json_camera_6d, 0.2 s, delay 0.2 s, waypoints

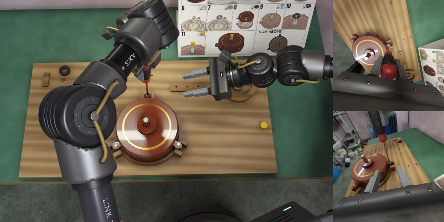R 60 -74 1049, -92 16 36, -2 -93 37, 46. L -57 -107 965, 1 37 93, 56 -77 30, 33. Base. Camera 1088, 0 -37 -93
{"right": {"position": [0.060, -0.074, 1.049], "rotation": [-0.393, -0.331, -0.858, -0.019, -0.930, 0.368], "gripper": 0.046}, "left": {"position": [-0.057, -0.107, 0.965], "rotation": [-0.829, -0.518, 0.211, 0.559, -0.773, 0.300], "gripper": 0.033}, "base": [0.000, 0.000, 0.000]}

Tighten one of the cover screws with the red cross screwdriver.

{"right": {"position": [0.060, -0.074, 1.049], "rotation": [-0.395, -0.332, -0.857, -0.016, -0.930, 0.368], "gripper": 0.046}, "left": {"position": [-0.057, -0.106, 0.964], "rotation": [-0.929, 0.347, -0.131, -0.371, -0.865, 0.339], "gripper": 0.000}, "base": [0.000, 0.000, 0.000]}
